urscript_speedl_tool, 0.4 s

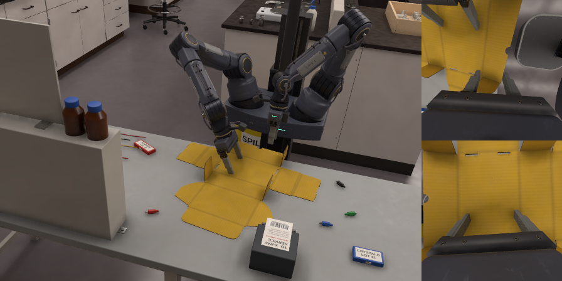R 141 875 1250, 40 90 -16, -36 0 -93, 100. L 283 803 1325, -6 98 -17, 34 18 92, 50. Base. Camera 893, 3 53 85, 100 -5 0

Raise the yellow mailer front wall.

speedl(in_tool([-0.001, 0.001, 0.000, 0.00, 0.00, 0.00]), a=5) # right
rq_move(23) # right
speedl(in_tool([0.067, 0.043, 0.124, 0.32, 0.00, 0.01]), a=5) # left
rq_move(139) # left
set_base([0.000, 0.000, 0.000])
